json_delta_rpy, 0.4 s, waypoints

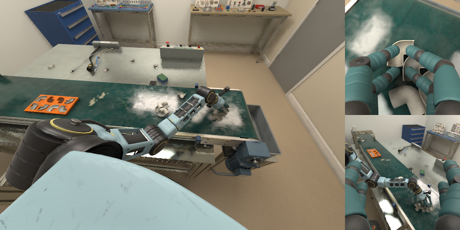R 367 -215 532, 17 97 -16, 98 -16 9, 112, tips 19 -66 131, 19 66 131, -19 66 131, -19 -66 131. L 649 -2 29, 58 -44 -68, -60 -80 0, 7, tips 19 12 131, 19 -12 131, -19 -12 131, -19 11 131. Base. Head 30 55. Camera 116 34 560, 50 29 -82, 50 -87 0

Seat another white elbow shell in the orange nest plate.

{"right": {"position": {"x": 0.1, "y": 0.2, "z": 0.0}, "rotation": {"roll": -0.1, "pitch": 0.0, "yaw": 0.0}}, "left": {"position": {"x": 0.3, "y": 0.9, "z": 5.8}, "grip": 0.00, "thumb": {"thumb_x": 0.0, "thumb_y": -6.3, "thumb_z": -1.4}, "index": {"index_x": 0.0, "index_y": 7.5, "index_z": -2.0}, "middle": {"middle_x": 0.0, "middle_y": 6.9, "middle_z": -1.4}, "ring": {"ring_x": 0.0, "ring_y": -7.0, "ring_z": -1.2}}, "base": {"forward": 0.0, "left": -0.1, "turn_left": 0.0}, "head": {"pan": 0.1, "tilt": -0.1}}
